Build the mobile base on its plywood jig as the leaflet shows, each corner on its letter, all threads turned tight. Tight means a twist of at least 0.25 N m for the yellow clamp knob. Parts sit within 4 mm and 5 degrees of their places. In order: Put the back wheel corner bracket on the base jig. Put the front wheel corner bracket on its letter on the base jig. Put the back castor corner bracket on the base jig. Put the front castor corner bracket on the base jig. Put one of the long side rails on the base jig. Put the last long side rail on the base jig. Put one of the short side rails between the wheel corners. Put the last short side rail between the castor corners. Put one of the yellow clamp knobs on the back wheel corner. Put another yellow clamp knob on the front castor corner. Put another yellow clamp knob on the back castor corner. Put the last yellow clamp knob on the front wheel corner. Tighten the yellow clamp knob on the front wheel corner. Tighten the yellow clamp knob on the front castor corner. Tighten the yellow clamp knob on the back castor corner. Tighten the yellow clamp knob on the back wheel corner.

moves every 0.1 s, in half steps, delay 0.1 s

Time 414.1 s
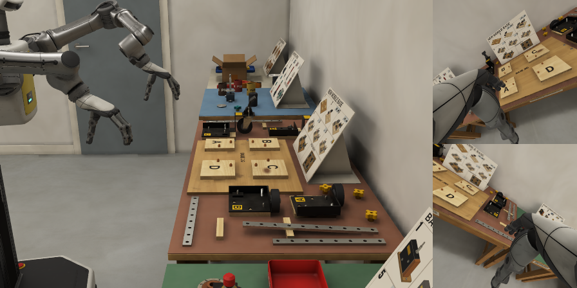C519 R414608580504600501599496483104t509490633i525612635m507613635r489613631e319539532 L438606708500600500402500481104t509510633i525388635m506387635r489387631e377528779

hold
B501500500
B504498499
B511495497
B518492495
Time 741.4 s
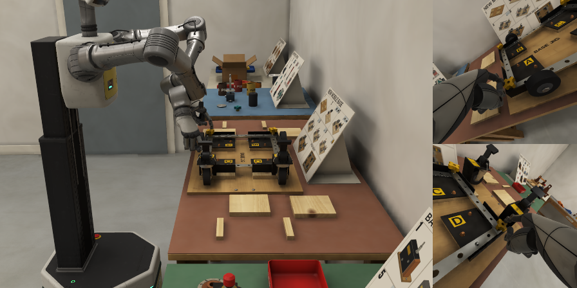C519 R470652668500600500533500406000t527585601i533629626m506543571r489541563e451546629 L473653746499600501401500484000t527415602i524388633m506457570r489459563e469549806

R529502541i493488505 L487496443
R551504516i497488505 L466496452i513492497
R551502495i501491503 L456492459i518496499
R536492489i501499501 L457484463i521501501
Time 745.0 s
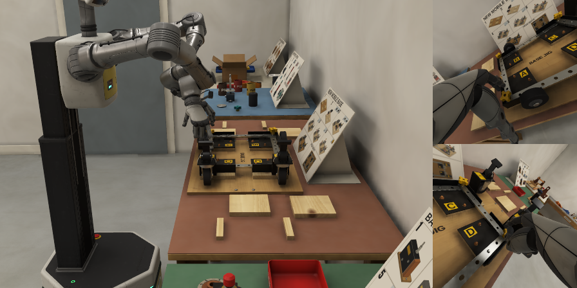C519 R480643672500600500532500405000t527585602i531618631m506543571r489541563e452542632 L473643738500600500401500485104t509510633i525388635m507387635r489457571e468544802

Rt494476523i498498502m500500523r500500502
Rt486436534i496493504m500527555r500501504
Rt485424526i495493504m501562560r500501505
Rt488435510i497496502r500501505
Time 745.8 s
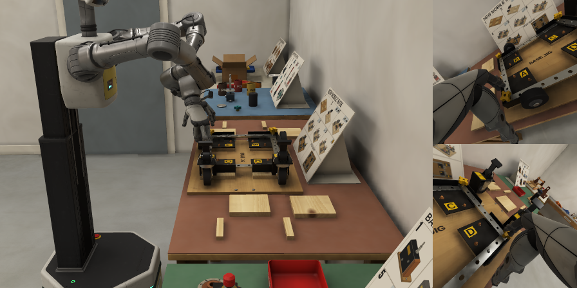C519 R480643672500600500532500405102t509492634i526612635m507609635r489543571e452542632 L473643738500600500401500485104t509510633i525388635m507387635r489457571e468544802

R498484501t501505500i500497500m500493500 L499488502500496500500t501494501i500506501m500503500
R498470499500504500500t501509500i500494500m500488500 L501478504500490500500t501491501i500510501m500507500
R498454492500518500500t502511500i500491500m500488500 L506476505499480498500t502489501i500512501m500510500
R499450484500536500500t502510500i500491500m500490500 L511482507499470498500t502489500i500511500m500511500
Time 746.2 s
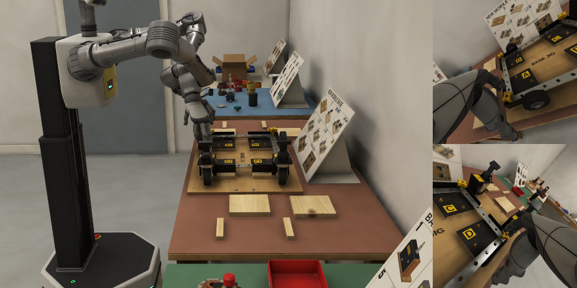C519 R480640672500600500530500405092t510497634i526607635m507603635r489543571e451540631 L474641738500600500402500480093t510503634i525396636m507392635r489457571e468543802

R503458476500546500500t502510500i500490500m500490500e493488496 L514488506500466500500t502490500i500510500m500511500
R504476474500550500500t502511500i500490500m500489500e498498499 L515492508500466500500t502490500i500511500m500511500
R504488472500552500500t502511500i500489500m500489500 L513496509500466500500t502490500i500511500m500511500
R502492472500554500500t501505500i500489500m500495500 L513496509500464500500t502490500i500505500m500511500
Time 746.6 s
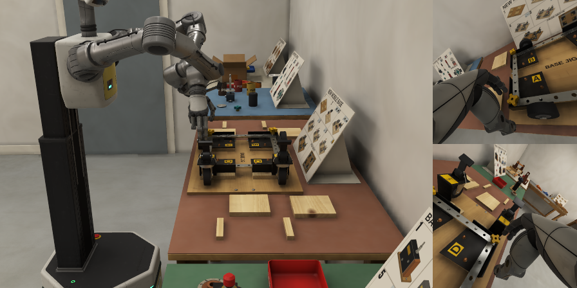C519 R481633667500600501497501400066t512510633i526594635m507590635r489543571e449537629 L477639739500600500410500457067t512491634i525409636m507406635r489457571e468543800

R502496472500554500500t501504501i500495500m500495500 L512496507500464500500t500497500i500504500m500505500
R501498470498556501500t500503501i500495500 L512498507500466500500t500497500i500503500m500505500
R501500470498556501500t501504500i500497500 L513500509500466500500t499500500i500502500m500501500
R502502472500554500500t500504500m500498500 L515500508500464500500t500492499i500504499m500504499r500500498
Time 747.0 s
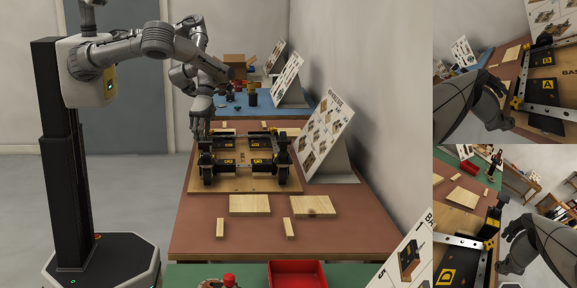C519 R482632659500600500454500411052t513516634i526585635m507584635r489543571e448541626 L481639741500600500425500433053t513484634i525416636m507415635r489457571e469546797

R503506474500552500500t500501500m501500500 L515502508500464500500t500499500i500501500m500501500r501500500
R502512472500552500500m500501500 L513504509500464500500t500496500i500503500m500503500r500500499
R503528474500550500500m500501500 L513508509500466500500t500502500i500499500m500500501r500500501
R501542477500544500500 L513512509499466498500t500501500
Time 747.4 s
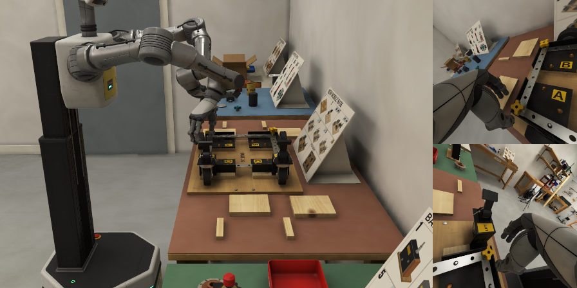C519 R483634654500600500427500431050t513518634i526584635m507584635r489543571e447545623 L484639742500600500443500418047t513481634i525418635m507417635r489457571e469549796

R500546485500530500500e506532500 L511518507499474498500m500499500
R498538494 L506522505500482500500e502522487
R497520503499502498500 L501516504
R497504503
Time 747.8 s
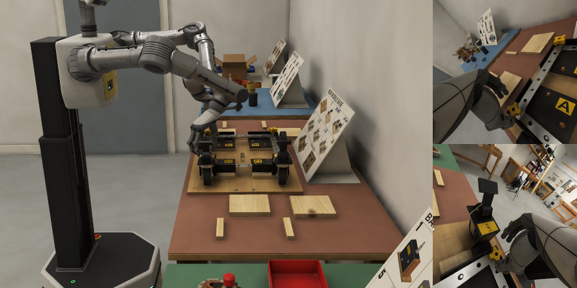C519 R483644651500600500416500445050t513518634i526584635m507584635r489543571e448551622 L486644742500600500458500409049t513482634i525417635m507416635r489457571e470554794

L497498503499500498500
R498498501500500500500
hold
R499498502
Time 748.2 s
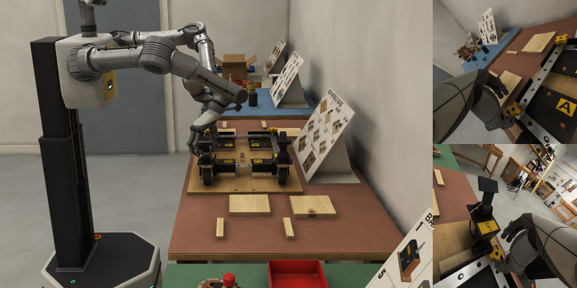C519 R483644651500600500416500445050t513518634i526584635m507584635r489543571e447551622 L486644743501600500458500409049t513482634i525417635m507416635r489457571e470554794

hold
hold
R497504503 L498506501
R497514503 L500516500
R499524502 L501526502501500502500
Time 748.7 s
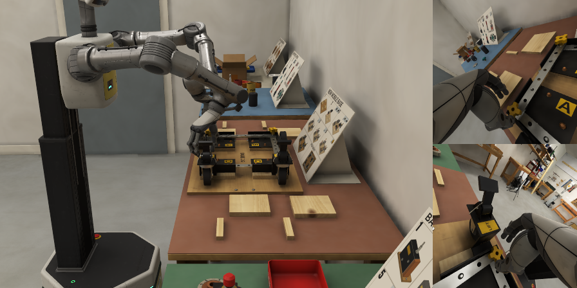C519 R483644651500600500416500445050t513518634i526584635m507584635r489543571e448552622 L486644742501600500458500409049t513482634i525417635m507416635r489457571e470554794

R498530501 L499530504
R498528501 L497528505
R497520503 L497522503
R497510503 L498512501
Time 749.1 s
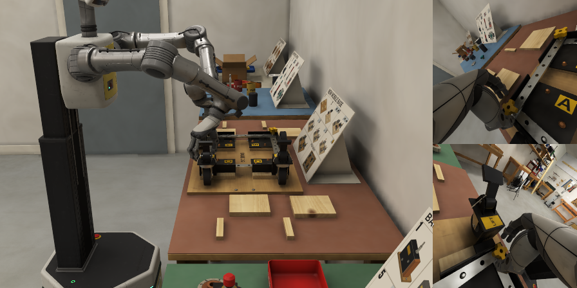C519 R483650651500600500416500445050t513518634i526584635m507584635r489543571e449555623 L486650743500600500458500409049t513482634i525417635m507416635r489457571e470558793

hold
hold
hold
Rt501504500i500497500m500496500 Lt501497500i500503500m500503500
Rt501505500i500495500m500495500 Lt501495500i500504500m500505500
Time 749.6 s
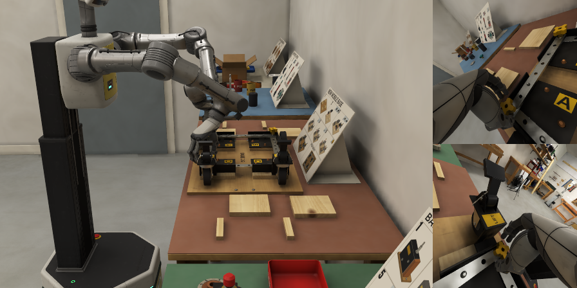C519 R483652651500600500416500445049t513518634i526583635m507583635r489543571e449556623 L486652742500600500458500409048t513481634i525417635m507417635r489457571e470560792

Rt501505500i500495500m500495500 Li500504500m500505500
Rt501505500i500495500m500495500 Lt501496500i500504500m500505500
Rt501504500i500495500m500495500 Lt501496500i500504500m500505500
Rt501504500i500495500m500495500 Li500504500m500505500
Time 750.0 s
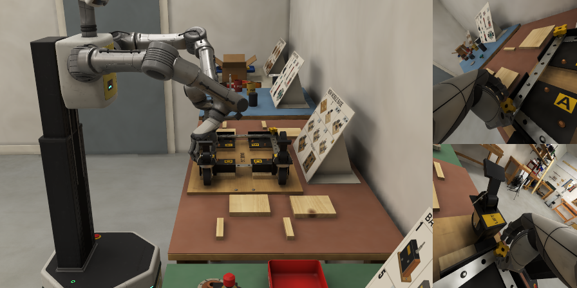C519 R483652651500600500416500445038t514524634i526578635m507577635r489543571e449556623 L486652742500600500458500409038t514476634i525422635m507423635r489457571e470560792

Rt501504500i500495500m500495500 Lt501497500i500504500m500505500
Rt501504500i500495500m500495500 Lt501497500i500504500m500505500
Rt501504500i500495500m500495500 Lt501497500i500504500m500505500
Rt501505500i500495500m500495500 Lt501497500i500504500m500505500
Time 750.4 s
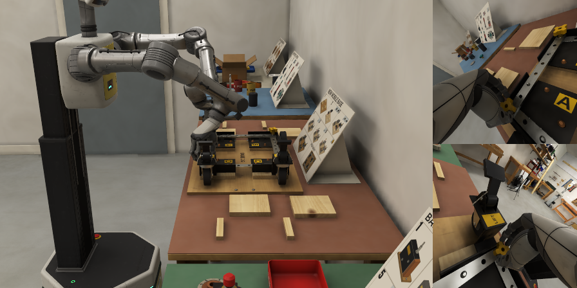C519 R483652651500600500416500445028t515528634i526572635m507571635r489543571e449556623 L486652742500600500458500409029t515473634i525427635m507429635r489457571e470560792

Rt500506499i499498499m500497499 Lt500501500i500504500m500501500
Rt501517495i499493497m499493496r500500498 Li500504500m500500499
Rt503527490i498488495m499488494r500500497 Lt500495499i500501500m500503499
Rt503529489i498486496m499486494r500500497 Lt501483496i499506498m500509497r500500498
Rt501520493i499490497m500490496r500500497 L496498501t503473492i498511496m499514495r500500497
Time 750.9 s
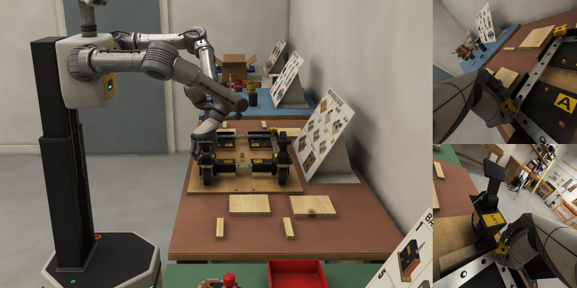C519 R483652651500600500416500445024t515530634i526570635m507570635r489544570e449556623 L486652743500600500458500409027t515473634i525430636m507430635r489457571e470560792

Rt501521493i499489497m500489496r500500497 Lt503471490i498514495m499515494r500500497
R498496501500512500500t502524492i498488496m500488495r500500497 L497498503500514500500t503471490r500500497
R497496503500538500500t501519495i498491498m499491497r500500497 L499498502500540500500t502472490m499515493r500500497
R497496503499558498500t501521494i498490497m499490496r500501497 L498498501500560500500t502472491m499515494r500500497
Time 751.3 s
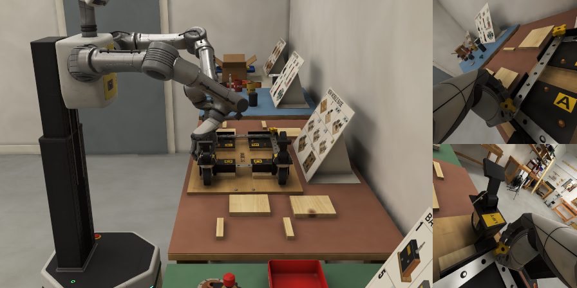C519 R483652651500600500415500447024t515530634i526570635m507570635r489544566e449557623 L486652742500600500455500411023t515470634i525431635m507432635r489456568e470559793

R497498503499564498500t502524492m499488495r500501497 L500498500500568500500t502472490i499515495m499513494r500500497
R499498502500566500500t502527491i499492498m499485494r500501497 L497498503500570500500t502472490m500510496r500499497
R498498499500566500500t502528490m499484493r500501498 L497498505500570500500t502473490r500499497
R498498499500568500500t502529489i499492497m499483493 L498498507500570500500t502473490r500499497
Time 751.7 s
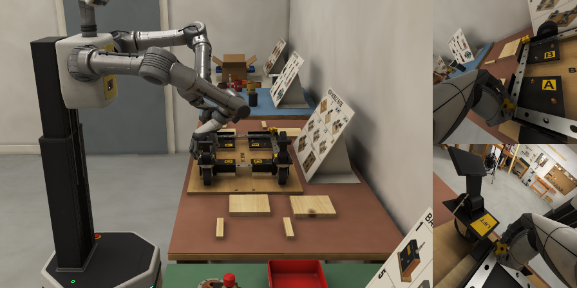C519 R483652653500600500400500493021t515531634i525565634m507571635r489545562e446561619 L487652741500600500417500445020t515469634i526431635m506435634r489456563e469552798

R497498497499568498500t502529489i499491497r500502499 L496498507500570500500t502473491r500499498
R496498495499554498500t502529489e481506479 L497498509500556500500t502473491e493486533
R496498495500530500500t502529489 L499498509500530500500t501473491r500498499e496488522
Rt502529489i498490497 Lt501474490m500511495e498496515
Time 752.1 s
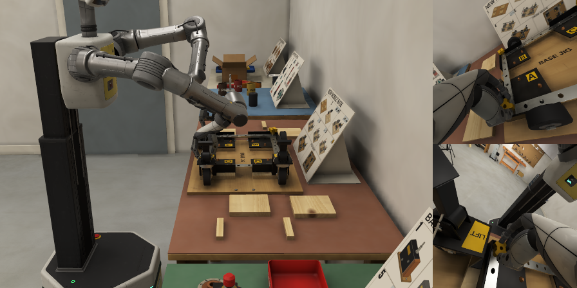C519 R483652653500600500404500529020t515531634i526566634m507569635r489547560e443563615 L486652741500600500402500480019t516468634i526432635m506434634r489455561e468548804

R496498493t502529489m499483493 L499498511500504500500t501473490i497515495m500514495
Rt502529490 Lt501473490
Rt502529490 Lt501473490
Rt502530489 Lt501472489m501514494
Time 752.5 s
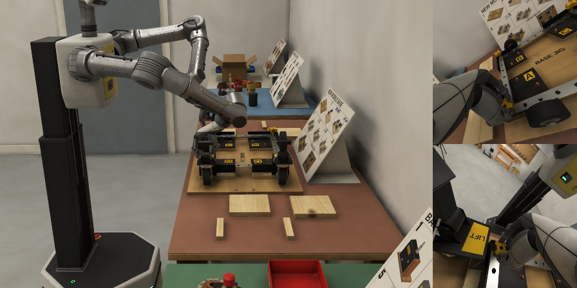C519 R484652653500600501405499533020t515532634i527566635m507569635r489547560e443562615 L486652741500600500401500483018t516468634i526433635m505434635r489453560e468548805

Rt502530489i497489496m499483493 L499498511t501472489i497515495
Rt502530489 Lt501472489
Rt501516496i498494499m499491497 Lt500485496i498508498m500508497
Rt500499500i501500500m501500500 Lt500501500i500500499m500501500
Ri500501500m500501500 Li500499500m500499500
Rm501501500
Rt500500499i499501500m500501500 Lt500501500i500499500m500499500
Ri500502500m500501500 Lm500498500
Rt499496500i500506500m500505500 Lt499505500i500495500m500494500
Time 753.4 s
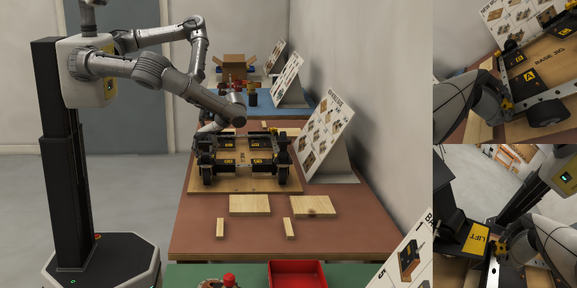C519 R483652653500600501406500533024t515529634i527567635m507571636r489547560e442562615 L486652741500600500401500484021t515469634i527431635m505433635r489453560e468548805

Rt499493500i500512500m500509499r500498505 Lt498510500i500490500m501487500r500502505
Rt498490500i499514500m500513499 Lt498515500i499486500m502482500r500503507
Rt499491499m500511499r500499506 Lt497517500i499491500m502487500r500503507
Rt499496500m500504500r500499506 Lt498513500m501496501r500501506
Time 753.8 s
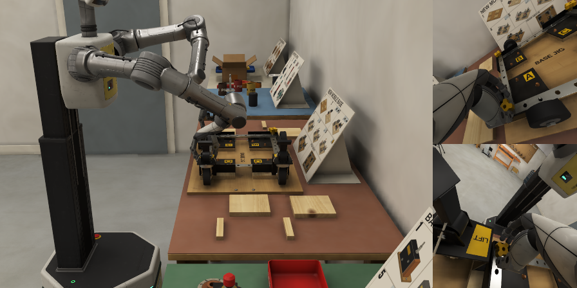C519 R483652652500600500406500534042t514522634i527578635m507580635r489545564e442562614 L487652741500600500401500484039t514476634i527421635m506421635r489455564e468547805

Rt500501500m500499500r500499505 Lt500501500
R498494501i500500501m500497501r500499504 L500496500t501496500r500500503
R498488501 L500488500t501494501m500501500
R498476501 L498476501
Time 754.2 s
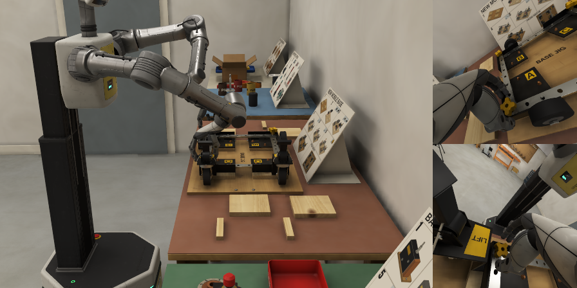C519 R483651652500600500406500534049t513518634i526583635m507584635r489544570e442562614 L487652742499600500401500485052t513485634i526417635m507416636r489456570e468547806

R497462503 L497462503t500498500
R497458503 L497460503
R497466503 L499468502
R499480502 L498480501
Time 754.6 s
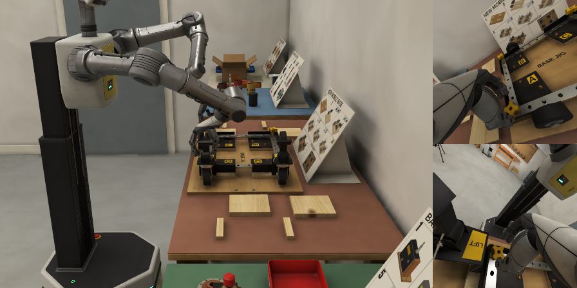C519 R483645652500600500406500534048t513519634i526583636m507583636r489544571e441559613 L487645742500600500401500485048t513481634i526417635m507417636r489457571e467543807

hold
R499496502
hold
hold
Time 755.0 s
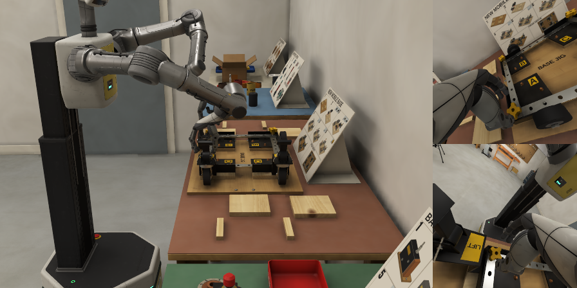C519 R483643652500600500406500534048t513519634i526583636m507583636r489544571e441558613 L487643742499600500401500485048t513481634i526417635m507417636r489457571e467541807

L497500503500496500500t500501500i500499500
L497500503500492500500
L499502502499486498500
L499504502499482498500
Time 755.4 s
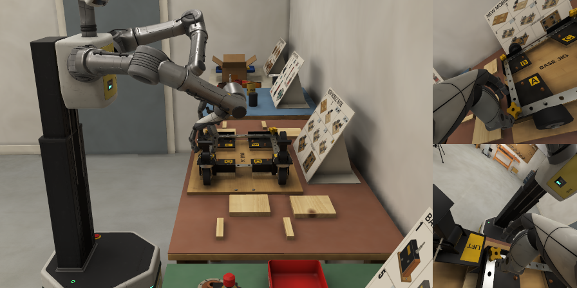C519 R483643652500600500406500534048t513519634i526583636m507583636r489544571e440558613 L487643742500600500402500479049t513481634i526416635m507417636r489457571e467542806

L499504502500480500500
L497504503500480500500
L497504503500480500500
L497504503500480500500
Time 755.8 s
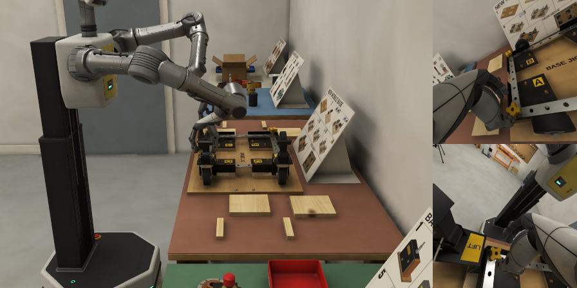C519 R483643652500600500406500534048t513519634i526583636m507583636r489544571e440558613 L487644742500600500406500467049t513482634i526416635m507417636r489457571e468543804

L499502502500480500500
L499502504500482500500
L497504505500482500500
L497506503499480498500
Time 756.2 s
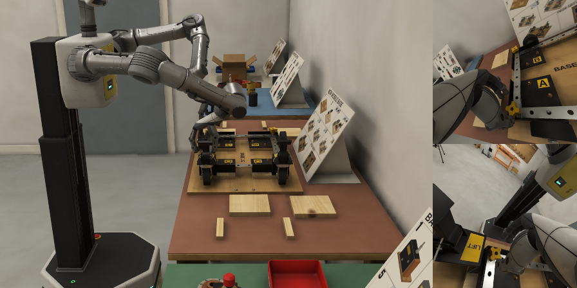C519 R483643652500600500406500534048t513519634i526583636m507583636r489544571e440558613 L487645743500600500411500454049t513482634i526416635m507417636r489457571e468545802

L496512501499482498500
L499518502500488500500
L499526502500494500500
L499526502
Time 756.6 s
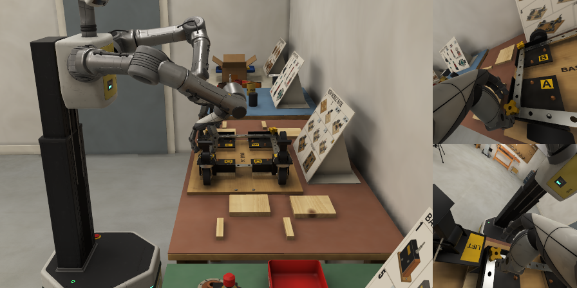C519 R483643652500600500406500534048t513519634i526583636m507583636r489544571e440558613 L487649743500600500417500445049t513482634i526416635m507417636r489457571e469549799

L499516502
hold
hold
hold
Lt500497501i500503501m500504500
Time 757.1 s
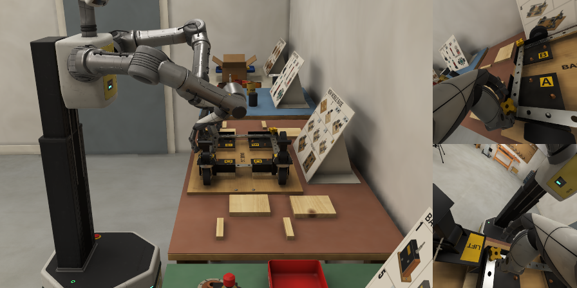C519 R483643652500600500406500534048t513519634i526583636m507583636r489544571e440558613 L487652743500600500417500445049t513482634i526416635m507417636r489457571e469552798

Lt501496501i500504501m500506500
Lt501495500i500504500
Lt501495500i500506500m500506500
Lt501495500i500506500m500506500
Lt501496500i500505500m500506500
